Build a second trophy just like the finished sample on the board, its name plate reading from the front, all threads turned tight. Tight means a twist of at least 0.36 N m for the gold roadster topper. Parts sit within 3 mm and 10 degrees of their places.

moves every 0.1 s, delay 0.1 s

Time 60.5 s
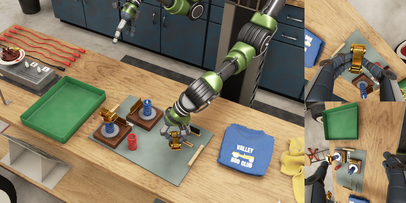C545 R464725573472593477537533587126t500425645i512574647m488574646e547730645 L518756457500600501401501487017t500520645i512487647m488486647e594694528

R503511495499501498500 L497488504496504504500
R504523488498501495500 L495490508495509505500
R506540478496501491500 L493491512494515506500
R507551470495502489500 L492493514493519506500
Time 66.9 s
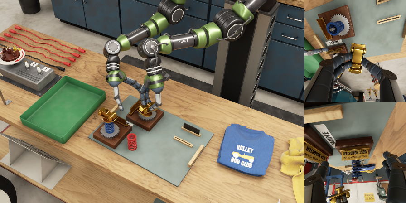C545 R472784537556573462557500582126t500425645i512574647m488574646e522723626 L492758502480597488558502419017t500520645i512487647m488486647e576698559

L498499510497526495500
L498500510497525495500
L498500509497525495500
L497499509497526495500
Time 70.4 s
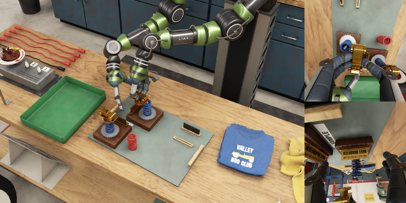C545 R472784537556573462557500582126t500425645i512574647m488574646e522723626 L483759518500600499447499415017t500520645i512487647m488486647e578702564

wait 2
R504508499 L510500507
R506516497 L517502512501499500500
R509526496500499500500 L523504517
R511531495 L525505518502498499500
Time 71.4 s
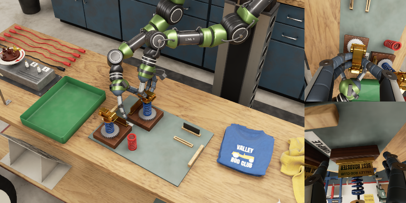C545 R476796535557573462556500583126t500425645i512574647m488574646e520721623 L491762524501600501449501414017t500520645i512487647m488486647e585709568

R505510500
hold
Lt500485494i500512495m500511496
L503503501
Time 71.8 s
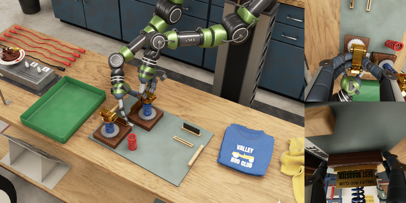C545 R477799534557573462556500583126t500425645i512574647m488574646e519721622 L491763525501600501449502414016t500520645i512487646m488487646e585709568

R503499501
hold
hold
hold
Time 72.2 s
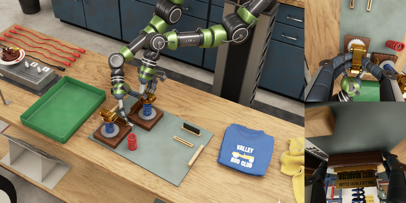C545 R477800534557573462556500583126t500425645i512574647m488574646e519721622 L491764525501600502449502414017t500520645i512487646m488486647e585709568

Rt500501500i500495500m500495500 L503502501t500479491i500517493m500516494
L503504501t500477490i500518492m500517493
Ri500495500m500495500 L503505501500504500500i500519492m500518493
Ri500496500m500495500 L502503500499508500500
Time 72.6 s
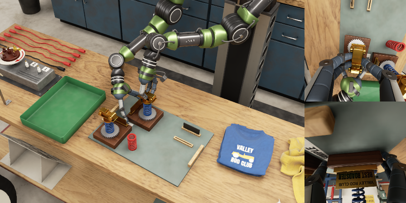C545 R477800534557573462556500583126t500425645i512569647m488569647e519721622 L492765525501600502449502414016t500520644i512487646m488486647e586709568

Ri500496500m500495500 L502501500499514500500
Ri500496500m500495500 L502500500500519501500
Rt500506502i500498501m500497501 L502500499500522501500
Rt500517505i500491502m500490502 L502500499500523501500
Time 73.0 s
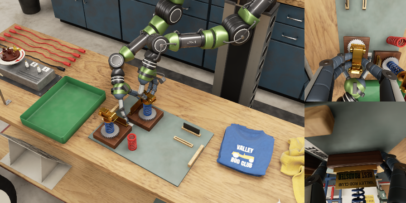C545 R477800534557573462556500583123t500425645i512566647m488565646e519721622 L492765525501600501437502423016t500520644i512487647m488487646e587710568

Rt500528506i500482503m500482503 L502500499499523501500
Rt500529505i500478503m500477503 L502500499499521501500
Ri500476503m500475503 L502500500499515500500
Ri500475503 L502500500500509500500
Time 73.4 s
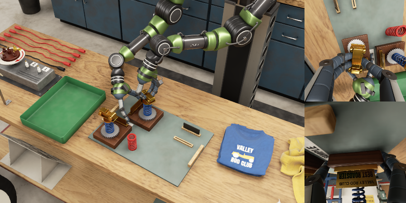C545 R477799534556573462556500583116t500432647i512566647m488566647e519721622 L492765524501600501420502439016t500520644i512487647m488487647e589711567

hold
Rm500475503
hold
hold
Lt500483493i500515494m500513495
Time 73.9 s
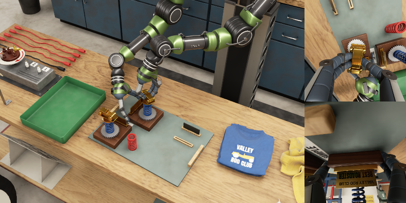C545 R477799534557573462556500583116t500432646i512565647m488565647e519721622 L492765524502600501417502444017t500520645i512486647m488486647e589711566

Lt500494498i500505498m500505498
Lt500501500i500499500m500499500
Lt500502500i500498500m500498500
Lt500503500i500497500m500497500
Lt500504500i500496500m500496500
Lt500513501i500483500m500483500
Lt500520501i500473499m500476500
Lt500526501i500464498m500473500
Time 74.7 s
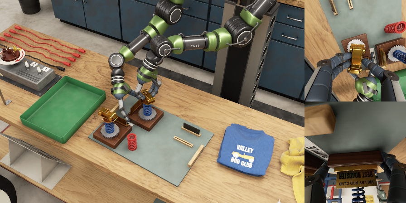C545 R477799534557573462556500583116t500432646i512565647m488565647e519721622 L491765524501600501417502444029t500526645i512481647m488480647e589712566

Lt500524500i500473499m500475499
Lt500514500i500485500
hold
hold
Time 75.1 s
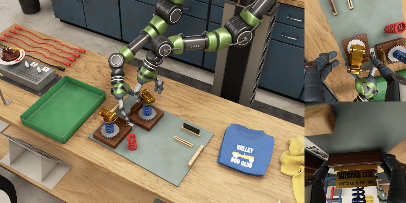C545 R477799534557573462556500583116t500432646i512565647m488565647e519721622 L492765524501600501417502444087t500553646i512447646m488451647e589712566

Lm500499500
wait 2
L502500503
L503501512500497501500
L503502523499494502500
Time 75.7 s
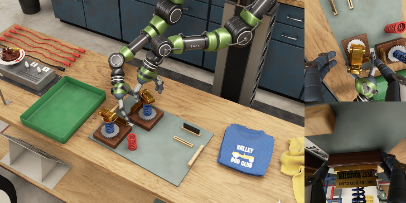C545 R477799534557573462556500583116t500432646i512565647m488565647e519721622 L492765524501600501417502444091t500554646i512446646m488447646e589712566

L501502533499491503500
L501502540499490503500
L509502544500489503500
L520502544500489503500
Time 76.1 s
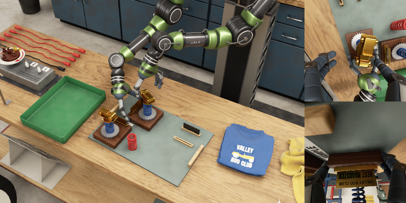C545 R477799534557573462556500583116t500432646i512565647m488565647e519721622 L492766534499600500423499437091t500554646i512446646m488447646e591714570

L534502534501489503500
Rt500524504i500475503m500474503 L544502520501489503500t500497500
L545502498501489503500
L540502480500489503500
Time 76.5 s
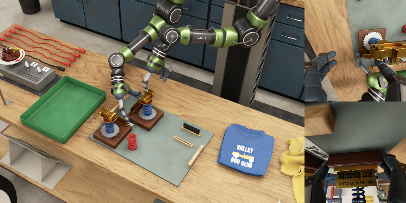C545 R477799534557573462556500583116t500432646i512565647m488565647e519721622 L501766543495600501431497428092t500556646i512446646m488447646e601720576

L525501465500489503500t500497499
L508501457500489502500
L487501458501489503500
L469501465501489503500t500503500
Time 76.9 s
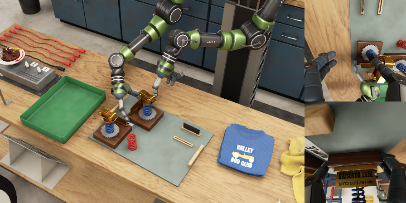C545 R477799534557573462556500583116t500431646i512565647m488564647e518720622 L507767532492600500441495420086t500550645i512446646m488447646e606722574

L456501481501489503500
L450500499501489503500t500505500
L454500520501489503500t500505500
L463499537500489503500t500504500
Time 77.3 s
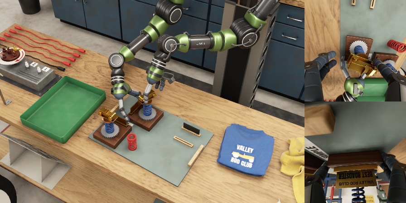C545 R477799534557573462556500583116t500432646i512565647m488565647e519721622 L495767527489599501450495414089t500553645i512446646m488447646e596717571

L480500548500490503500
L498500552501490504500
L519501545501490504500
L535501534502489503500t500497501
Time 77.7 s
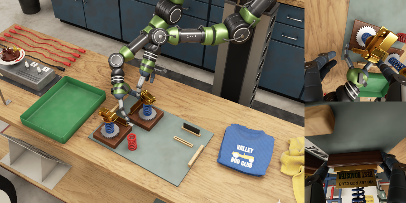C545 R477799534557573462556500583116t500432646i512565647m488565647e519721622 L488767541486599500460494409094t500558645i512446646m488447646e590713575

L544501514502489503500t500496501
L545501495502489503500t500495501
L537501476502489503500
L524500462502489503500t500498500
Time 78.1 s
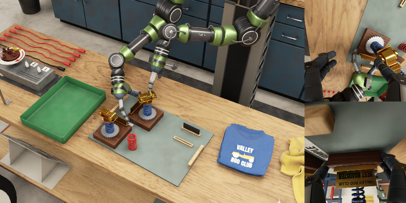C545 R477799534557573462556500583116t500431646i512565647m488564647e519721622 L499767545482598500471494405090t500553646i512446646m488447646e601720579

L504500455502489502500
L485500455502489502500
L466499465502489503500t500503499
L454499480502489503500t500504499
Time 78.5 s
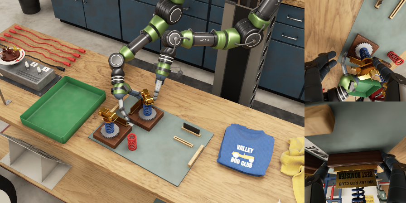C545 R477799534557573462556500583116t500431646i512565647m488565647e518720622 L500767532480598500482496402086t500550646i512446646m488447646e602720575

L450498501502490504500t500505499
L453498520502490503500
L466498537501492503500t500502500
L483499546501493502500
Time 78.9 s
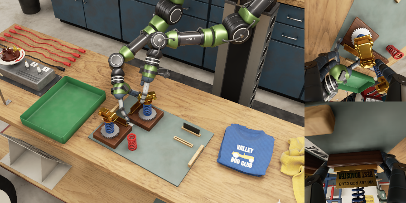C545 R477799534557573462556500583116t500432646i512565647m488565647e519721622 L485767531476597500494498400093t500557645i512446646m488447646e588712572

L505499548t500498501
L524500543t500497501
L540501529t500496501
Rt500523505m500474503 L549501512t500495501
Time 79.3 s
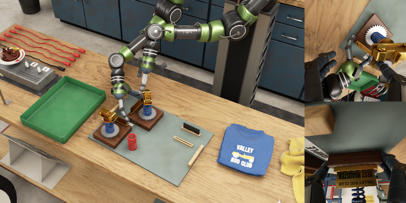C545 R477799534557573462556500583116t500432646i512565647m488565647e519721622 L485766545475597499498499400093t500557645i512446646m488447646e587712577

L549502490
L542501472t500497500
L525501458
L507501452t500501499
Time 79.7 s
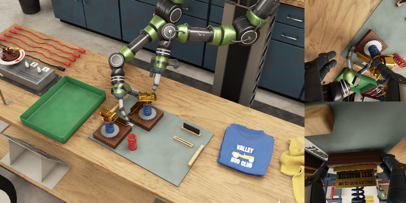C545 R477799534557573462556500583116t500431646i512564648m488564647e519721622 L499767543475597500498499400087t500551646i512446646m488447646e600720579

L486501456t500503499
L469500465t500505499
L458499483t500506499
L454499501t500505500
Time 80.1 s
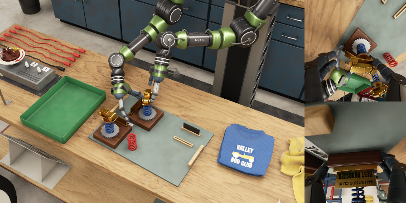C545 R477799534557573462556500583116t500431646i512564647m488564647e518720622 L495767530475597500499500400088t500552645i512446646m488447646e596717573

L460499522t500503500
L471500538
L490500547
L508500549t500498501
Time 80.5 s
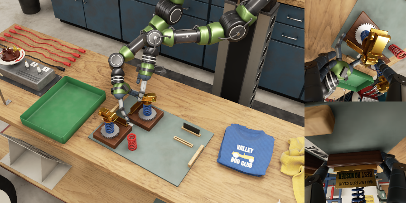C545 R477799534557573462556500583116t500431646i512564647m488564647e519721622 L482767535475597500499499400094t500558645i512446646m488447646e584709573

L527500540500500501500t500496501
L542501528
L549502508t500495501
L549502489
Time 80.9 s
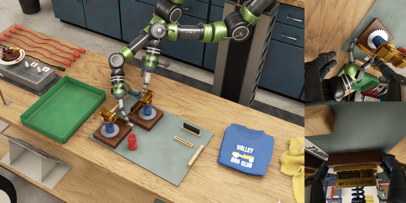C545 R477799534557573462556500583116t500431646i512564647m488564647e519721622 L489767547474597499498499400092t500556646i512446646m488447646e590714579

L539501470t500498500
L524501457
L503501453
L485501455t500503499
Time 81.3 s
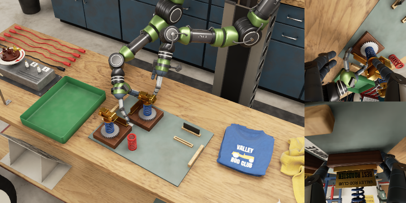C545 R477799534557573462556500583116t500431646i512564648m488564647e518721622 L500767539474597500499499400086t500550646i512446646m488447646e601720577

L468500468t500504499
L458499484t500505499
L457499503t500504500
L462499519t500503500
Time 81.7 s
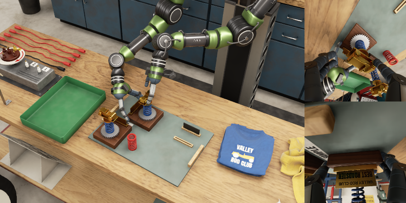C545 R477799534557573462556500583116t500431646i512564647m488564647e519721622 L491767529475597500499499400090t500554645i512446646m488447646e593715572

L474499527
L485499529t500499500
L494500524
L499500518t500497501
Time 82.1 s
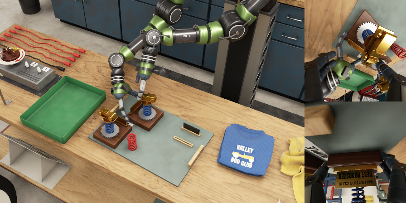C545 R477799534557573462556500583116t500431646i512564647m488564647e519721622 L482767536475597499499499400094t500558645i512446646m488447646e584709573

L502500511t500496501
Lt500495501
hold
Lt500495500
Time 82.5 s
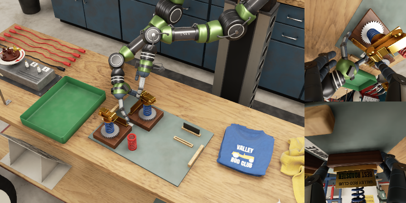C545 R477799534557573462556500583116t500431646i512564647m488564647e519721622 L481767539475597499499499400093t500557645i512446646m488447646e584709575

hold
Lt500495500
Lt500495501
hold
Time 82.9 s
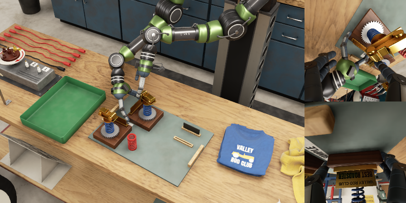C545 R477799534557573462556500583116t500431646i512564647m488564647e519721622 L481767539475597500499499400091t500555645i512446646m488447646e584709575

L503499501t500497500i500505500m500505500
L503490501t500499500i500512500m500513500
L503480501500499500500t500500499i500512500
L503477501500493502500t500500501i500512500m500513500
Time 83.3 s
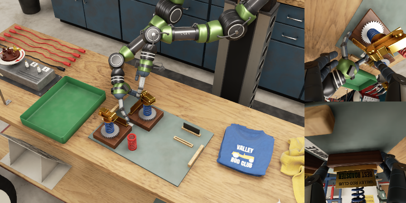C545 R477799534557573462556500583116t500431646i512564647m488564647e519721622 L481766539475597500499499400084t500554645i512453646m488454646e584709575

L503481501501486504500t500500501i500512500m500512500
L503488501502480505500t500500501i500512500m500511500
L502491500503477505500t500492500i500502500m500502500
L502494500504476505500t500498499i500502500m500502500
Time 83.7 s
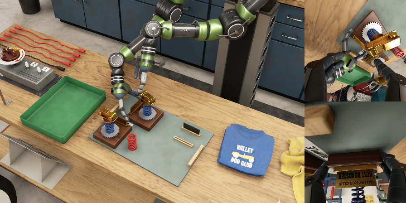C545 R477799534557573462556500583116t500431646i512564647m488564647e519721622 L482760539471596497513501401070t500554646i512466647m488467646e584709576

L503495499504475505500t500491499i500503500m500502500
Rt500523504 L503495499505475505500t500489499
L503495499505475505500t500488500
L504496499506475505500t500488500
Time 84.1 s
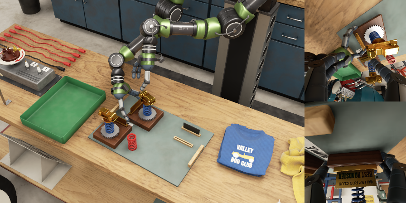C545 R477799534557573462556500583116t500431646i512564647m488564647e519721622 L482758539467594494538507408057t500543645i512469647m488469646e582707576

L504496499506475505500t500496500i500504500m500503500
L504496499506475506500t500488498i500511498m500511498
L504496499506475506500t500495500i500501500m500501500
L504497499506475506500t500498500
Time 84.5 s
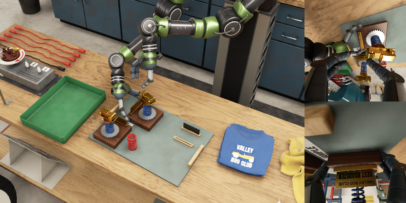C545 R477799534557573462556500583116t500431646i512564647m488564647e519721622 L482757539464593490560515422041t500533645i512475646m488474646e580706575

L505497498506475506500t500500501i500494501m500495501
L505498498507475506500
L505498498507476507500
L504498498507476507500m500499500
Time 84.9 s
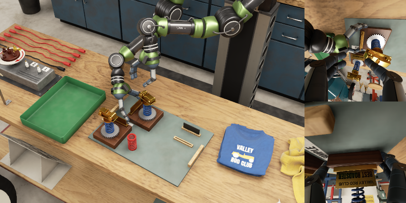C545 R477799534557573462556500583116t500431646i512564647m488564647e519721622 L483756538461591486578525442044t500531645i512471647m488471646e579705574

L504498497507476508500
L505498497507476508500
L505499497508476508500
L505499497508477508500
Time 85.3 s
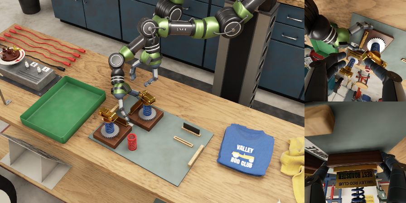C545 R477799534557573462556500583116t500431646i512564647m488564647e519721622 L483756537457589482587535465044t500531645i512470647m488470647e579705573

L505500497508477508500
L505500497508477509500
L505500497508477509500
L505500497509477509500
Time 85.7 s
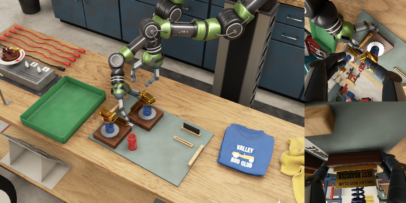C545 R477799534557573462556500583116t500431646i512564647m488564647e519721622 L484756535454586479589545491044t500531645i512470647m488470647e580706571

L505501497509477509500
L505500497510477508500
L505501497510477507500
L505501497511477506500
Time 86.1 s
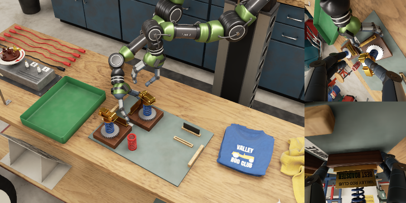C545 R477799534557573462556500583116t500431646i512564647m488564647e519721622 L485756534452584475583552517044t500531645i512470647m488470647e583707570

L504501497511476505500
L504501497511476504500
L505501496511476504500
L506502494510478501500
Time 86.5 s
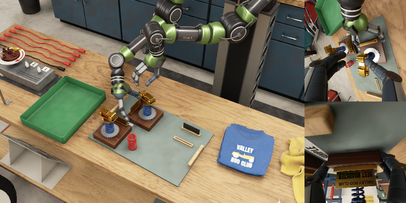C545 R477799534557573462556500583116t500431646i512564647m488564647e519721622 L486756533454585473573553544044t500531645i512470647m488470647e583708568

L509504490510480498500
L513508483508485493500
L517513476507490488500
L515515479506495486500
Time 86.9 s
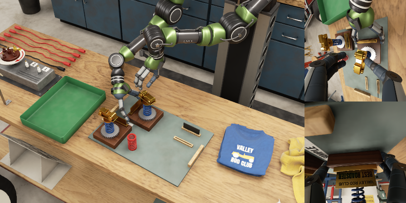C545 R477799534557573462556500583116t500431646i512564647m488564647e519721622 L488758529462589473563546563044t500531645i512470647m488470647e583706565

L512516486505498486500
L508518494
L506519499502500495500
L505515501
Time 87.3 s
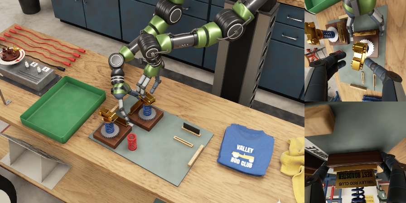C545 R477799534557573462556500583116t500431646i512564647m488564647e519721622 L491763524475594477567534566044t500531645i512470647m488470647e577699560

hold
hold
hold
hold
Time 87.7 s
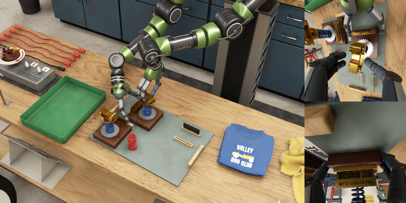C545 R477799534557573462556500583116t500431646i512564647m488564647e519721622 L491766524476594477567533567044t500531645i512470647m488470647e576698560

Lt500496500i500504500m500504500
Lt500495500i500505500m500505500
Li500505500
Lt500495500i500505500m500505500
Lt500495500i500505500m500505500
Lt500495500i500505500m500505500
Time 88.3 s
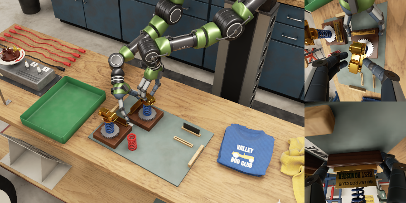C545 R477799534557573462556500583116t500431646i512564647m488564647e519721622 L491766524476594477567533567034t500526645i512475647m488475646e576698560

Lt500495500i500505500m500505500
Lt500495500i500505500m500505500
Lt500495500i500505500m500505500
Lt500501500i500505500m500501500
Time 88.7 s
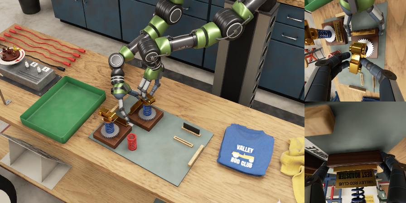C545 R477799534557573462556500583116t500431646i512564647m488564647e519721622 L491766524476594477567533567023t500520645i512481647m488480647e576698560

Lt500495499i500503499m500504499
Lt500486494i500510496m500511496
Lt500477490i500516493m500517493
Lt500475488i500518492m500519492
L503499501500501500500i500519492
L503499501500504500500
L503499501500510501500
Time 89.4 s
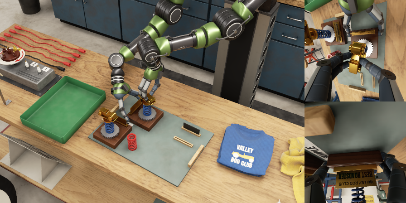C545 R477799534557573462556500583116t500431646i512564647m488564647e519721622 L491766525477595478567532566020t500519645i512483646m488482646e575698560

L504499501499516501500
L504499500499521501500
L504499500499525501500
L504499500499527501500
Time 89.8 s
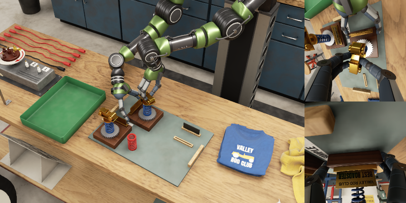C545 R477799534557573462556500583116t500431646i512564647m488564647e519721622 L491766524474595482576532557020t500519645i512483647m488482646e575697559

L504499500499527501500
L504499500499528501500
L504499500499528501500
L504499501499528501500
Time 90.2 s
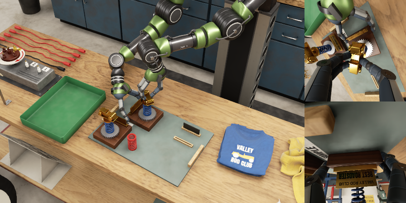C545 R477799534557573462556500583116t500431646i512564647m488564647e519721622 L491766524469595491590532531020t500519645i512483647m488482646e575697559

L503499501499527501500
L503498501499527501500
L503498501499527501500
L503498501500528501500
